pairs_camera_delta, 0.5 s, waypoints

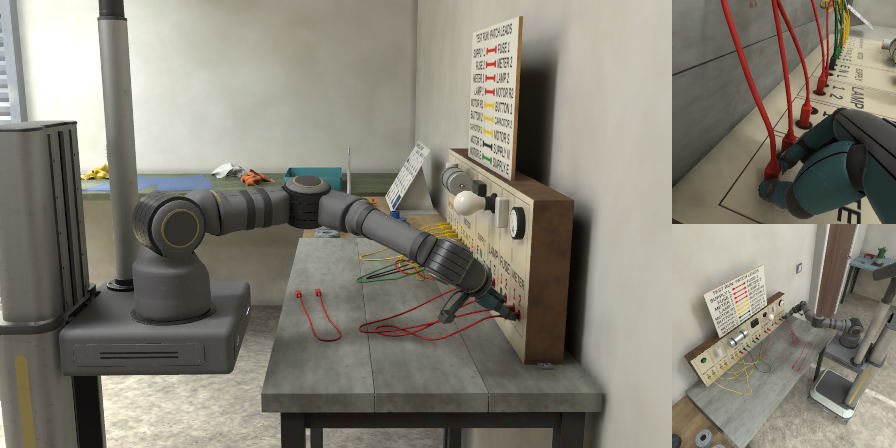R 319 166 1245, 77 62 15, -2 -21 98, 0, tips 14 32 104, 13 53 105, 5 34 54. Base. Camera 499, 0 -98 -21

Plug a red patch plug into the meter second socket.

position x=+0 y=+0 z=+0 grip=+23 thumb thumb_x=+0 thumb_y=-18 thumb_z=+1 index index_x=+0 index_y=+16 index_z=+0 middle middle_x=+0 middle_y=+1 middle_z=+5 | base forward=+0 left=+0 turn_left=+0.0
